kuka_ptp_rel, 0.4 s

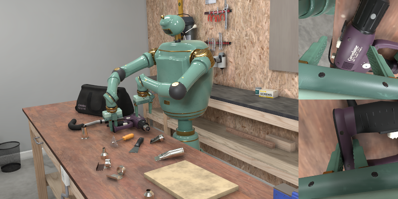R joints 77 8 -99 61 111 -101 7, 498 -83 18, -10 -17 -98, -98 18 6, 19. L joints 66 20 -82 113 104 -106 25, 326 -3 98, -9 -19 -98, 99 -14 -6, 80. Torso joints 427. Base. Camera 1421 1696 613, -55 -81 -21, -82 57 -5

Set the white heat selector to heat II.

R: GRIP(0.3)
L: PTP_REL {A1 -10.63, A2 5.88, A3 4.82, A4 -4.98, A5 -8.60, A6 9.95, A7 -17.83}
